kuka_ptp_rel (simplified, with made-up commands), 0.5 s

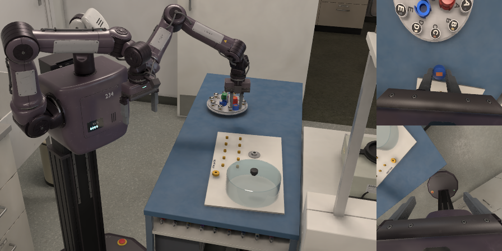R joints 166 10 -110 107 -52 69 -161, 305 37 1217, 0 0 -100, 0 -100 0, 110. L joints 23 131 -59 96 -56 34 30, 212 659 986, 0 0 -100, 74 68 0, 28. Torso joints 705. Base. Camera 1333 -785 1952, -60 61 -51, 71 71 1

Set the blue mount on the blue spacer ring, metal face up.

R: PTP_REL {A1 -0.03, A2 -0.01, A3 -0.10, A4 -0.03, A5 0.02, A6 -0.01, A7 -0.08}
L: PTP_REL {A1 4.05, A2 2.27, A3 -16.49, A4 -7.03, A5 6.54, A6 4.39, A7 -11.63}
L: GRIP(0.4)
